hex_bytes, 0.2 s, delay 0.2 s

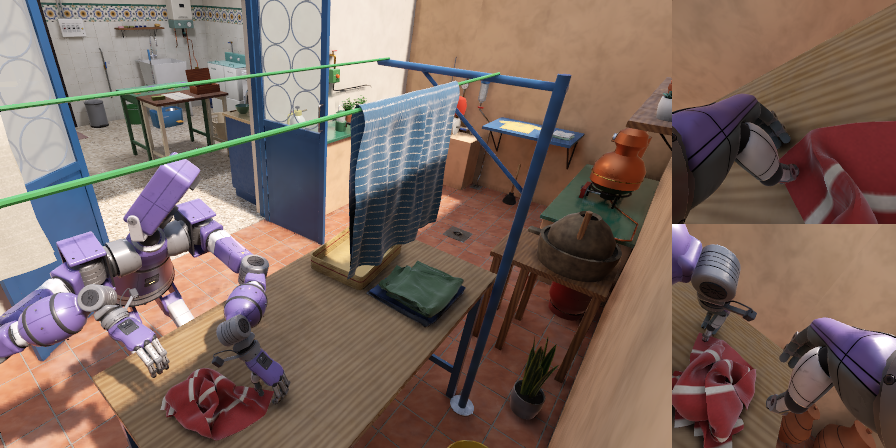R -429 818 680, 31 93 -20, 78 -37 -50, 50, tips 15 14 125, 21 80 125, 4 79 125, -12 80 122. L -157 979 715, 0 100 0, -93 0 38, 32, tips 15 -24 124, 21 -71 125, 4 -71 125, -13 -71 121. Base. Camera 995, 2 50 87, 100 -4 0

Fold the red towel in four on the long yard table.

8008008008008008007A18008008008008008008008008008008008008007FF810800800800B5A8007D57FF8008048058018108048018417FF800800800
